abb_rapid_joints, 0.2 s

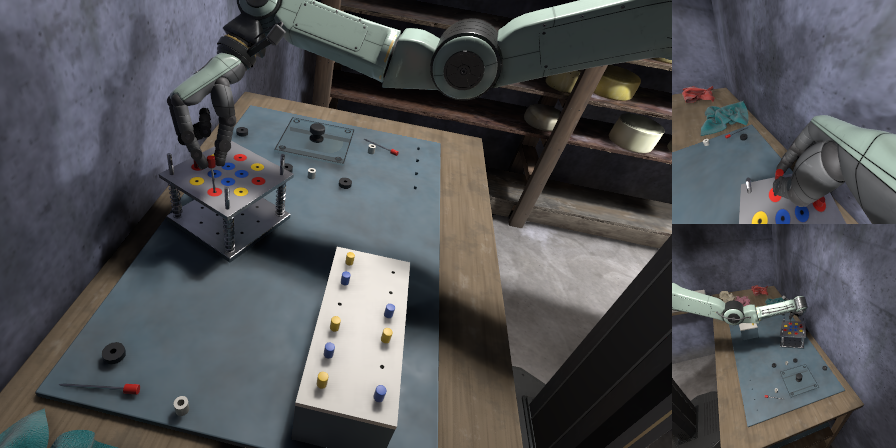R joints 8 56 41 43 -84 -31, 810 78 1070, -26 40 -88, 84 55 0, 0, tips 17 42 149, 22 68 151, 8 53 81, -14 49 72. Torso joints 732. Base. Camera 547 664 1493, 5 -75 -66, -98 -17 12
MoveAbsJ [7.8,56.3,41.4,43.3,-83.6,-30.7], vmax, fine, tool0;
g_MoveTo 0.0;
Set_thumb [16.9,41.6,149.0];
Set_index [21.9,68.2,150.9];
Set_middle [8.4,53.2,80.8];
Set_ring [-13.8,49.4,71.5];
Set_torso [732.4];
Set_base [0.0,0.0,0.0];

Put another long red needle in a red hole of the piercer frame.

MoveAbsJ [7.9,56.1,38.1,44.2,-81.0,-33.3], vmax, fine, tool0;
Set_thumb [18.6,49.5,147.0];
Set_index [23.0,60.8,148.7];
Set_middle [8.4,53.2,80.6];
Set_ring [-13.5,49.7,71.5];
